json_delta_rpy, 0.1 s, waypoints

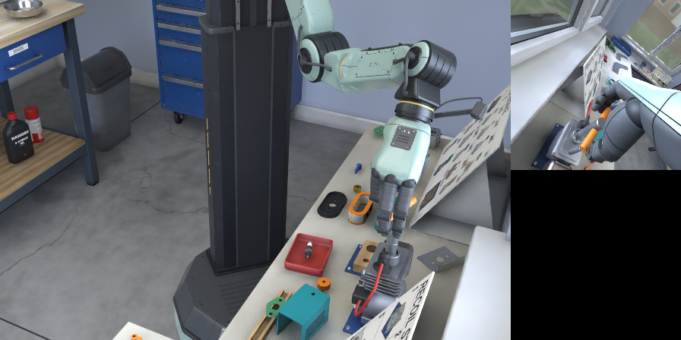R 753 4 257, 0 1 -100, 67 -74 0, 67, tips 10 14 148, 30 97 150, 11 104 150, -13 49 72. Camera 1486 -505 887, -80 27 -53, 31 95 0

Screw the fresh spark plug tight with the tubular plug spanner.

{"arm": {"position": {"x": -5.0, "y": -3.9, "z": 4.2}, "rotation": {"roll": -0.2, "pitch": -0.3, "yaw": 16.4}, "grip": 0.63, "thumb": {"thumb_x": 9.6, "thumb_y": -5.3, "thumb_z": 1.4}, "index": {"index_x": 1.0, "index_y": 6.0, "index_z": -0.3}, "middle": {"middle_x": -2.6, "middle_y": -0.6, "middle_z": -0.1}, "ring": {"ring_x": 0.0, "ring_y": -0.7, "ring_z": 6.4}}}
